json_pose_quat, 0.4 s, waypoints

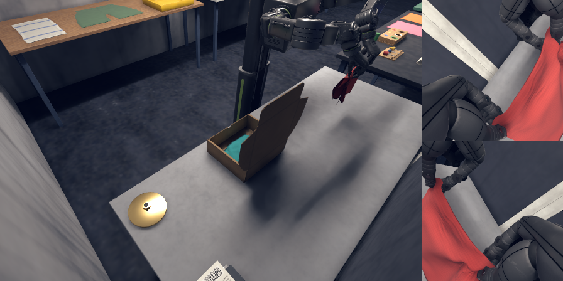R 443 -66 258, 0 0 -100, 93 37 0, 1, tips 13 27 105, 20 40 105, 7 40 105, -9 36 47, -18 35 43. L 443 65 257, 0 0 -100, -92 38 0, 0, tips 12 -29 105, 21 -42 105, 7 -40 106, -9 -36 47, -18 -35 43. Base. Camera 604 -1197 796, -47 52 -71, 74 68 1
{"right": {"position": [0.443, -0.066, 0.258], "rotation": [0.001, 0.560, 0.828, -0.002], "gripper": 0.001, "thumb": [0.013, 0.027, 0.105], "index": [0.020, 0.040, 0.105], "middle": [0.007, 0.040, 0.105], "ring": [-0.009, 0.036, 0.047], "little": [-0.018, 0.035, 0.043]}, "left": {"position": [0.443, 0.065, 0.257], "rotation": [0.003, 0.556, -0.831, 0.000], "gripper": 0.000, "thumb": [0.012, -0.029, 0.105], "index": [0.021, -0.042, 0.105], "middle": [0.007, -0.040, 0.106], "ring": [-0.009, -0.036, 0.047], "little": [-0.018, -0.035, 0.043]}, "base": [0.000, 0.000, 0.000]}

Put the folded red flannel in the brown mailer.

{"right": {"position": [0.443, -0.067, 0.258], "rotation": [0.000, 0.560, 0.828, -0.002], "gripper": 0.000, "thumb": [0.015, 0.044, 0.099], "index": [0.017, 0.033, 0.101], "middle": [0.005, 0.034, 0.101], "little": [-0.018, 0.034, 0.043]}, "left": {"gripper": 0.001, "thumb": [0.014, -0.048, 0.098], "index": [0.018, -0.036, 0.103], "middle": [0.004, -0.032, 0.101], "little": [-0.018, -0.034, 0.044]}, "base": [-0.056, -0.104, -0.017]}
